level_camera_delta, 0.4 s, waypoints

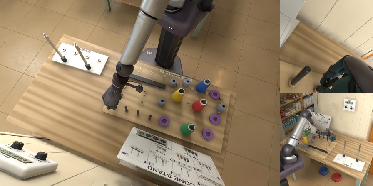R -112 816 224, -4 100 -5, -57 -6 -82, 3, tips 16 38 124, 21 55 126, 4 56 126, -12 50 122, -28 52 109. Base. Camera 871, 2 94 34, 100 -2 0

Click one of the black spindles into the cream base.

R501476500500500500497t502516494i499490496m500493497r500500500l500500500 B500500500
